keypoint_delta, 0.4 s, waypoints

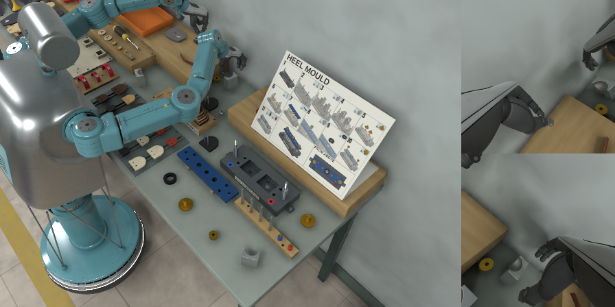R -3 1066 1286, -1 100 0, 80 1 60, 70, tips 15 5 125, 24 89 126, 6 90 125. L -128 991 1442, 3 100 2, -85 3 -52, 0, tips 15 -39 124, 16 -56 125, 6 -44 69. Base. Camera 1176, 0 78 63, 100 1 0

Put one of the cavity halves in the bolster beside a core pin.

R496521524494501501508500496t500500500i500500500m500500500 L500500500496500498504500502t500496499i501503499m500500501 B500499500
